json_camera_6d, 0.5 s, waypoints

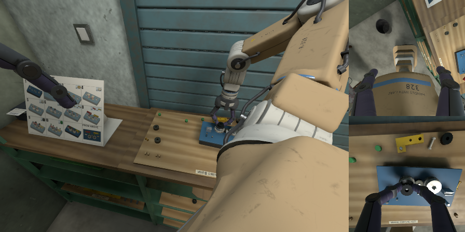R 216 31 661, 1 76 65, 96 18 -22, 19, tips 0 -18 145, 0 17 146. L -189 16 145, 0 76 65, 58 -53 62, 126, tips 0 75 146, 0 -74 147. Base. Head -54 40. Camera 543, 0 -76 -65
{"right": {"position": [0.216, 0.031, 0.661], "rotation": [0.281, -0.626, 0.727, 0.960, 0.178, -0.217], "gripper": 0.019, "thumb": [0.000, -0.018, 0.145], "index": [0.000, 0.017, 0.146]}, "left": {"position": [-0.189, 0.016, 0.145], "rotation": [-0.812, -0.376, 0.446, 0.583, -0.526, 0.619], "gripper": 0.126, "thumb": [0.000, 0.075, 0.146], "index": [0.000, -0.074, 0.147]}, "base": [0.000, 0.000, 0.000], "head": [-0.948, 0.700]}

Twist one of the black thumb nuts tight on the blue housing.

{"right": {"position": [0.216, 0.030, 0.663], "rotation": [0.281, -0.628, 0.725, 0.960, 0.178, -0.218], "gripper": 0.003, "thumb": [0.000, -0.003, 0.140], "index": [0.000, -0.006, 0.136]}, "left": {"position": [-0.189, 0.017, 0.144], "rotation": [-0.812, -0.376, 0.446, 0.583, -0.527, 0.618], "gripper": 0.126, "thumb": [0.000, 0.075, 0.146], "index": [0.000, -0.074, 0.147]}, "base": [0.000, 0.000, 0.000], "head": [-0.947, 0.700]}
